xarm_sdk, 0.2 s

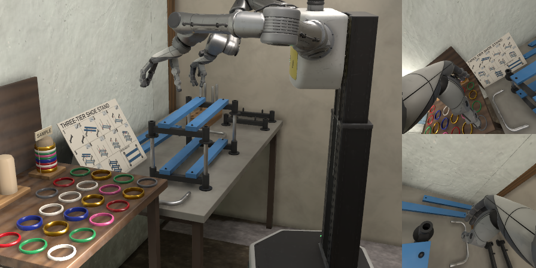R 523 -355 293, 0 1 -100, 70 -72 0, 26, tips 15 30 133, 25 73 135, 7 72 135, -11 43 70. L 595 321 434, 7 -2 -100, -97 25 -7, 104, tips 9 10 133, 25 -112 135, 6 -113 135, -11 -113 131. Base. Camera 355 2009 809, 6 -95 -31, -100 -7 0
right.set_servo_cartesian([523.1, -354.8, 293.0, -179.7, -0.3, 44.0])
right.set_gripper_position(216)
right.move_thumb(15.3, 29.9, 133.1)
right.move_index(25.1, 72.6, 134.8)
right.move_middle(7.0, 72.4, 134.7)
right.move_ring(-11.0, 43.5, 70.4)
left.set_servo_cartesian([595.0, 320.8, 434.0, -176.0, -0.1, -104.4])
left.set_gripper_position(850)
left.move_thumb(8.8, 9.9, 133.1)
left.move_index(24.9, -112.5, 134.8)
left.move_middle(6.5, -112.6, 135.3)
left.move_ring(-11.4, -113.2, 131.3)
base.move(0.0, 0.0, 0.0)

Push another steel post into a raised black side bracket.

right.set_servo_cartesian([516.4, -406.3, 287.3, -179.7, -0.2, 35.5])
right.set_gripper_position(256)
right.move_thumb(14.8, 27.1, 134.4)
right.move_index(25.8, 74.5, 135.3)
right.move_middle(6.8, 75.1, 135.2)
right.move_ring(-10.7, 43.5, 71.8)
left.set_servo_cartesian([594.9, 320.6, 433.9, -176.1, -0.1, -104.4])
